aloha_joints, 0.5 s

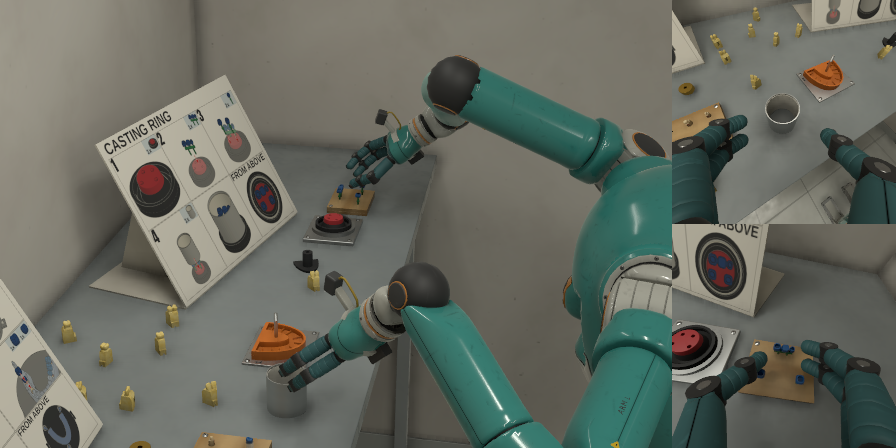R joints 148 18 127 114 126 75 144, 599 -438 916, 79 5 -62, 19 -97 17, 36, tips 0 -27 145, 12 26 146, -12 26 146. L joints 31 79 26 130 -96 76 -74, 492 300 946, 61 -35 -71, -50 -87 0, 80, tips 0 49 145, 12 -48 146, -12 -48 146. Torso joints 346. Base. Camera 193 1479 1706, 21 -89 -42, -97 -23 0
[0.544, 1.376, 0.462, 2.264, -1.675, 1.326, -1.299, 0.63, 0.000, 0.049, 0.145, 0.012, -0.048, 0.146, -0.012, -0.048, 0.146, 2.590, 0.319, 2.212, 1.988, 2.194, 1.308, 2.506, 0.29, 0.000, -0.027, 0.145, 0.012, 0.026, 0.146, -0.012, 0.026, 0.146, 0.346, 0.000, 0.000, 0.000]

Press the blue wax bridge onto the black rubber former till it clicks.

[0.544, 1.375, 0.463, 2.264, -1.675, 1.326, -1.299, 0.63, 0.000, 0.049, 0.145, 0.012, -0.048, 0.146, -0.012, -0.048, 0.146, 2.550, 0.309, 2.244, 1.937, 2.243, 1.268, 2.510, 0.29, 0.000, -0.027, 0.145, 0.012, 0.027, 0.146, -0.012, 0.027, 0.146, 0.346, 0.000, 0.000, 0.000]
